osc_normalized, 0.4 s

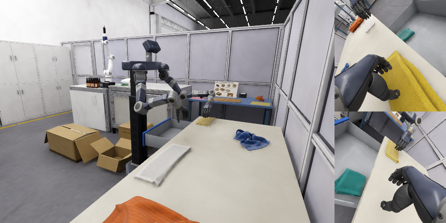R 497 -240 932, 5 8 -100, 16 98 9, 60, tips 15 9 124, 21 84 125, 4 85 125, -12 84 122, -28 87 109. L 562 206 861, 3 -1 -100, 7 100 -1, 61, tips 15 -9 124, 21 -84 125, 4 -84 125, -13 -85 122, -27 -87 109. Base. Camera 1049 -1475 1346, -47 85 -25, 88 48 1

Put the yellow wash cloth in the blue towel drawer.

[0.000, 0.000, 0.000, 0.000, 0.000, 0.000, -0.26, 0.000, 0.000, 0.000, 0.000, 0.000, 0.000, 0.000, 0.000, 0.000, 0.000, 0.000, 0.000, 0.000, 0.000, 0.000, 0.018, -0.006, -0.226, 0.014, -0.007, -0.043, -0.26, 0.000, 0.000, 0.000, 0.000, 0.000, 0.000, 0.000, 0.000, 0.000, 0.000, 0.000, 0.000, 0.000, 0.000, 0.000, 0.000, 0.000, 0.000]
